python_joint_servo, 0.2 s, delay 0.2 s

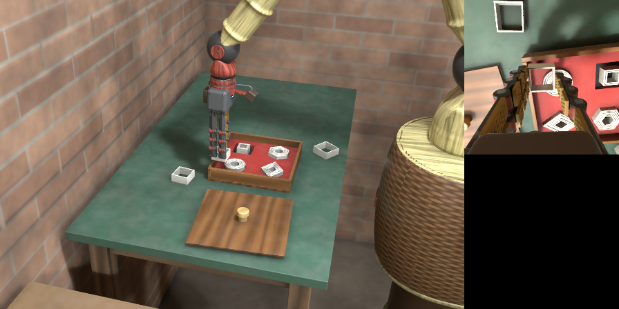R joints -1 25 36 82 1 36 -2, 625 13 895, 0 1 -100, 4 -100 -1, 39. Torso joints 281. Base. Camera 154 1202 1601, 30 -81 -50, -93 -36 2
arm.servo_j([-0.017, 0.440, 0.633, 1.438, 0.013, 0.623, -0.033])
arm.gripper.move(0.039)
torso.move(0.281)
base.move(0.000, 0.000, 0.000)

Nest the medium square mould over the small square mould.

arm.servo_j([0.145, 0.440, 0.640, 1.446, -0.007, 0.614, -0.234])
arm.gripper.move(0.032)
